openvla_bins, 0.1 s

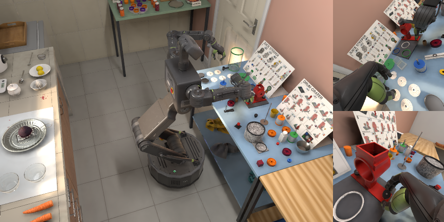R 643 -90 2205, 29 52 81, 53 61 -58, 34, tips 15 22 125, 23 71 125, 6 71 125, -10 41 63, -22 40 58. L 422 -428 2307, 0 70 72, -98 -13 12, 36, tips 15 -21 124, 23 -72 125, 6 -73 125, -10 -40 66, -21 -39 60. Base. Camera 1569, 0 -69 -72

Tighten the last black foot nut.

128 128 128 128 128 128 92 128 128 128 128 128 128 128 128 128 128 128 129 128 128 128 128 128 128 128 128 128 95 128 128 128 128 128 128 128 128 128 128 128 128 128 128 128 128 128 128
